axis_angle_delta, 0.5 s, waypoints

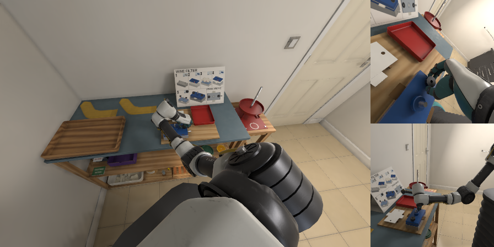R 451 -388 894, 0 0 -100, -43 -90 0, 23, tips 14 28 124, 24 66 125, 6 66 125, -10 40 62, -21 40 56. Base. Head -41 50. Camera 52 -54 1539, 49 -42 -77, -65 -76 0

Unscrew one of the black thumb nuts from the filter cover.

position: -0.1 -0.1 0.1; rotation: 0.00 0.00 1.00 61.7; gripper: 0.8; thumb: 0.2 1.6 -0.5; index: -0.2 -1.0 -0.3; middle: 0.0 -0.7 -0.3; ring: 0.0 0.0 -0.4; little: 0.0 0.1 -0.4
base: 0.0 0.0 0.0
